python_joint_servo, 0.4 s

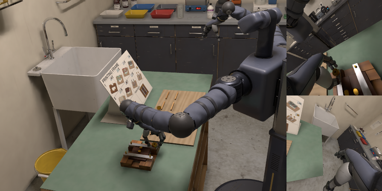R joints 97 53 -63 107 -106 97 -132, 538 -246 293, 0 0 -100, 100 0 0, 96, tips 15 -12 123, 21 106 124, 4 106 125, -13 107 122, -28 104 102. L joints 85 99 -93 99 116 -107 -131, 265 506 58, 0 0 -100, 70 71 0, 31, tips 15 -23 124, 24 -69 125, 6 -69 126, -10 -42 57, -22 -41 52. Torso joints 656. Base. Camera -607 1228 966, 68 -54 -50, -65 -75 -8
right.servo_j([1.686, 0.934, -1.092, 1.872, -1.853, 1.696, -2.296])
right.gripper.move(0.096)
right.move_thumb(0.015, -0.012, 0.123)
right.move_index(0.021, 0.106, 0.124)
right.move_middle(0.004, 0.106, 0.125)
right.move_ring(-0.013, 0.107, 0.122)
right.move_little(-0.028, 0.104, 0.102)
left.servo_j([1.485, 1.720, -1.630, 1.733, 2.033, -1.868, -2.295])
left.gripper.move(0.031)
left.move_thumb(0.015, -0.023, 0.124)
left.move_index(0.024, -0.069, 0.125)
left.move_middle(0.006, -0.069, 0.126)
left.move_ring(-0.010, -0.042, 0.057)
left.move_little(-0.022, -0.041, 0.052)
torso.move(0.656)
base.move(0.000, 0.000, 0.000)

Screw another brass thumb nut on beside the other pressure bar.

left.servo_j([1.487, 1.719, -1.626, 1.735, 2.037, -1.871, -2.286])
left.gripper.move(0.036)
left.move_thumb(0.015, -0.021, 0.124)
left.move_index(0.023, -0.072, 0.125)
left.move_middle(0.006, -0.072, 0.125)
left.move_ring(-0.010, -0.042, 0.063)
left.move_little(-0.021, -0.039, 0.058)
